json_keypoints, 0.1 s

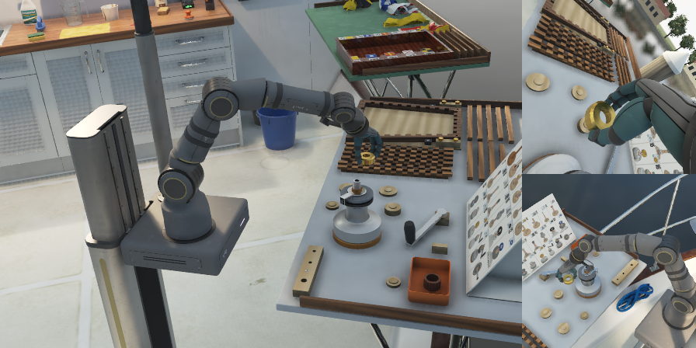R 523 237 193, 0 0 -100, 57 82 0, 41, tips 13 11 105, 18 65 105, 3 64 105. Base. Camera 727 -1302 1003, -28 83 -48, 96 28 -8
{"arm": {"points": [522.4, 236.9, 312.9, 505.1, 212.0, 192.8, 540.2, 262.5, 193.1], "thumb": [13.0, 10.5, 104.6], "index": [18.0, 65.2, 105.1], "middle": [3.4, 63.9, 105.1]}, "base": [0.0, 0.0, 0.000]}

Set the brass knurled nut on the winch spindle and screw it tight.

{"arm": {"points": [515.6, 175.2, 328.5, 502.4, 156.2, 208.5, 529.0, 194.8, 208.6], "thumb": [13.7, 22.2, 103.5], "index": [17.7, 57.6, 104.1], "middle": [3.5, 59.7, 104.1]}, "base": [-0.1, 0.1, 0.000]}
